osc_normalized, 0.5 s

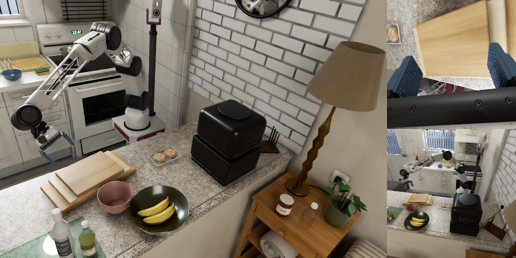R 636 -728 221, 49 43 -76, 14 -90 -42, 94. Camera 1626 -941 987, -59 59 -55, 64 76 12

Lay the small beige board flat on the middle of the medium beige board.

done
